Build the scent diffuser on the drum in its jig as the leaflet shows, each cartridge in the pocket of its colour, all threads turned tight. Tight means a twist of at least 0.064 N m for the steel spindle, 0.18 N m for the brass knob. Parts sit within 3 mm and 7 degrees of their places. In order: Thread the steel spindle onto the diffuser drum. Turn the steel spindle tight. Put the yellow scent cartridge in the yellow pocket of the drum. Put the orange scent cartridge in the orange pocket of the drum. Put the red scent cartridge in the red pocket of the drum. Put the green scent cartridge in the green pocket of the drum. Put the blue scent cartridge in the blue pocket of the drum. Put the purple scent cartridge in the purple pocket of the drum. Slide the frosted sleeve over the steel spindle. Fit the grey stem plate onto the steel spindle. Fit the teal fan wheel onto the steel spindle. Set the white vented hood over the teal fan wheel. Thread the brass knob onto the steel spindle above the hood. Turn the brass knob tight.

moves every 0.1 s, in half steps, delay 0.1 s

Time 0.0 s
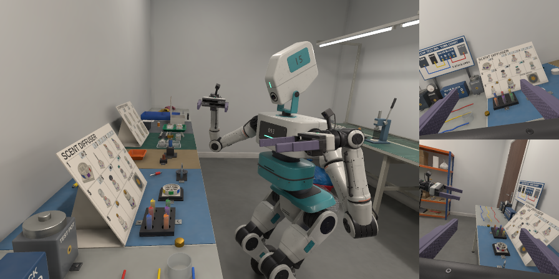C514 R502535552492513401400496507128e515601628 L542547425401510488490516598128e628613429

hold
R500496500 L500496500
R500486500e500486500 L500486500e500486500
R500472500e502472499 L500472500e500472503
R500460500e500460500 L500460500e501462502
R500452500e497452502 L500452500e500452493
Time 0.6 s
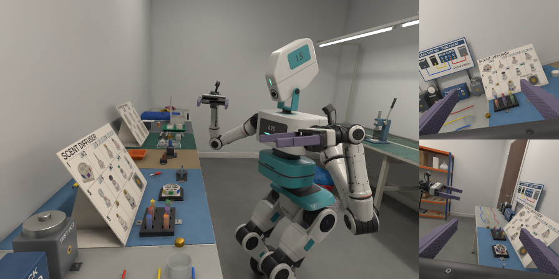C514 R502530552492513401400496507128e515597628 L542542425401510488490516598128e628609428

R500450500e495450504 L500450500e500448490
R500456500e498456501 L500456500e499454496
R500460500e500460500 L500460500e500460500
R500462500e500462500 L500460500e498462501
R500460500e500462500 L500460500e500462500
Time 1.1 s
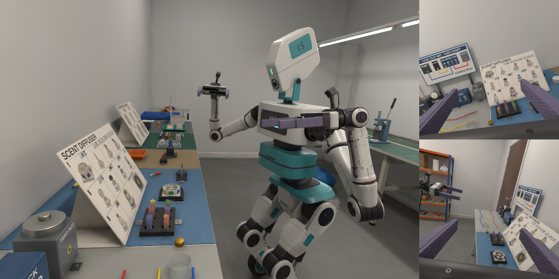C514 R502517552492513401400496507128e515582628 L542528425401510488490516598128e628594427

R500462500e500462500 L500462500e501462502
R500464500e502464499 L500464500e500464503
R500462500e502464499 L500462500e500464503
R500458500e500458500 L500460500e500460500
R500460500e500460500 L500460500e501460502
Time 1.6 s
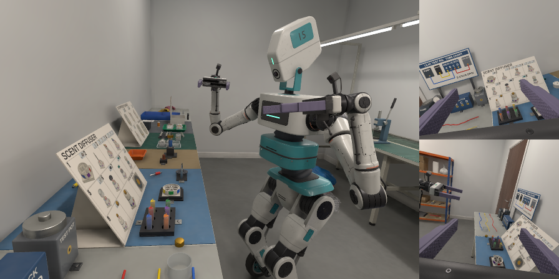C514 R502507552492513401400496507128e515574628 L542518425401510488490515598128e628585427

R500468500e503468498 L500466500e500468507
R500478500e508478497 L500478500e499480513
hold
hold
hold
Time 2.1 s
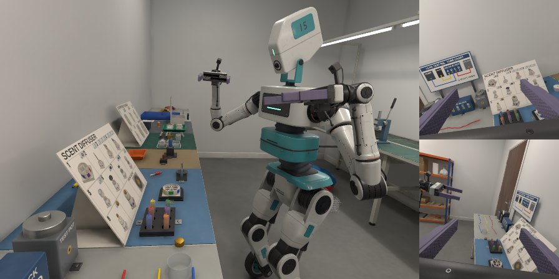C514 R502501552492513401400496507128e516566628 L542513425401510488490515598128e628578429

hold
hold
R499526496511504492472
R496558491524508482500
R495578489532512477500
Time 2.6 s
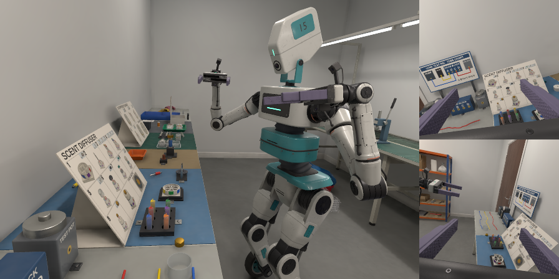C514 R502505551491519402400500509126e516566629 L542512425401510488490515598128e628578429

R495590486539516475500
R495596486540520474500e503470532
R495594489540524474500e499468526
R493592490540526476500e492462520
R494594492539528479500e487462509
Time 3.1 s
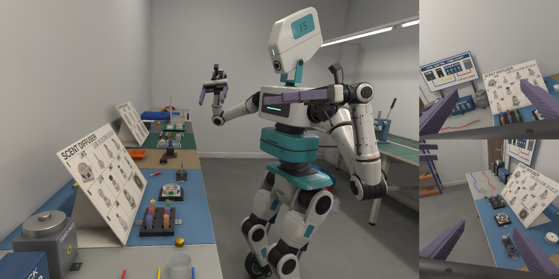C514 R501530548483556419406517531100e518559638 L542512425401510488490516598128e628578429

R494592492538530480500e479468495
R496590491537532483500e473462490
R496590491537534486500e470452489
R495588494535534487500e468454476
R494586495533536491500e465464458
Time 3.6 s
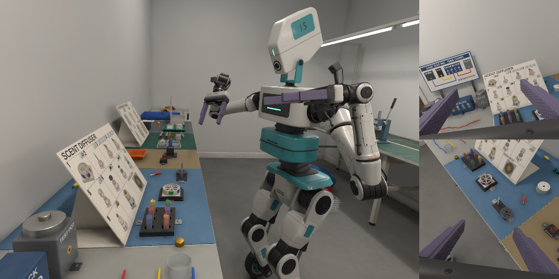C514 R499558545474585455427513567100e510546636 L542512425401510488490516598128e628578429

R495582494531536495500e464476447
R496562495525528497500e471478457
R499540498516518498500e482480471
R500520500507508500500e492490486
hold
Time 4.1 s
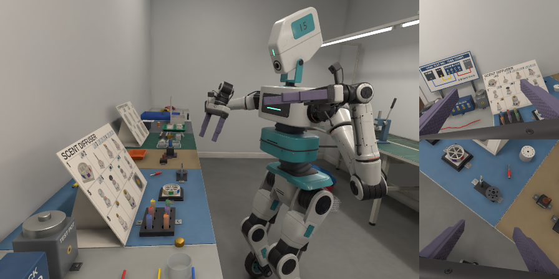C514 R498573544468593479444500583100e503540626 L542512425401510488490515598128e628578429

R502500499
hold
hold
L498500501
L495500506502502499500
L489500513503504498500
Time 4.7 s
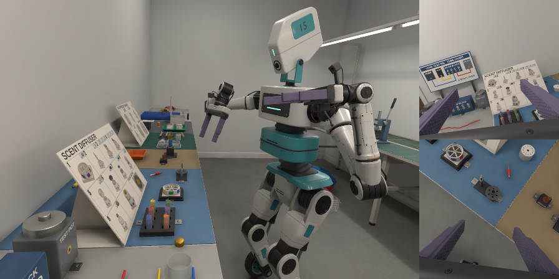C514 R498573544469593479444500583100e503540626 L542512425401510489490515598128e628578429

L482502520503508498500e489490491
L477504526505510496500e480492490
L473506531507510493500e479488485
L471508535507510493500e479482485
L469512542507512490500e478482484
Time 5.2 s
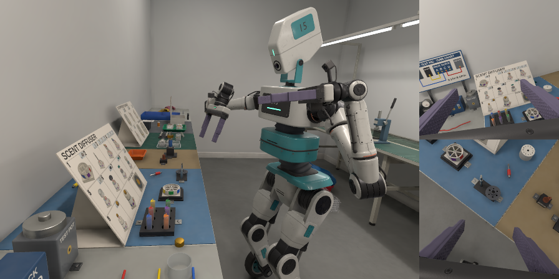C514 R498573544469593479444500583100e503541626 L536513432401515497499511599128e624574425

L465514547508514487500e473478480
L465516550508514487500e474474481
L467522551508514484500e476472480
L470528554509512481500e476468480
L471532553506510478500e475464479
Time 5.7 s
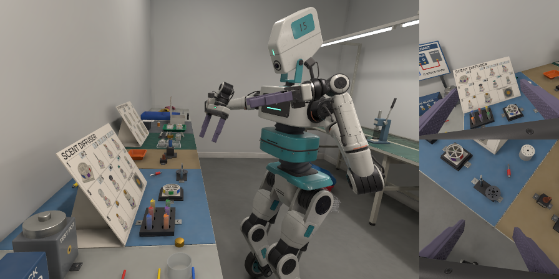C514 R498573544469593479444500583100e503541625 L527518444404526510511503599128e618568421

L475538548505508477500e476462480
L479544542507506475500e480460482
L481548538506502474500e482458481
L487552529505498472500e487454482
L491556521503496470500e488454484
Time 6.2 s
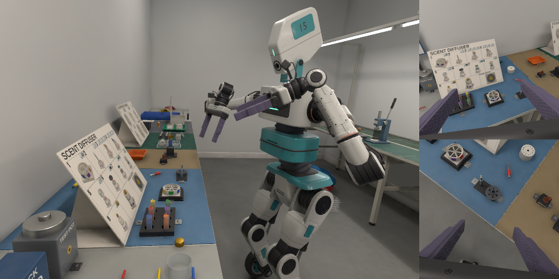C514 R498573544469593479444500583100e503541625 L520529457413547517516493599128e612557415

L497558512502492469500e487454485
L500560503501488470500e492456486
L505560494500486473500e503456488
L509560486500484473500e506458488
L514558478500480473500e503460490
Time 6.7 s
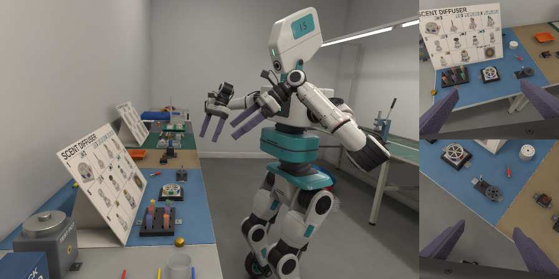C514 R498573544469593479444500583100e503541625 L519546459429570510504489599128e610545411

L516556471499478474500e504462492
L521552468498478477500e506466495
L522548465499478478500e511468495
L523544464499476481500e514470495
L526538464497476482500e508474497
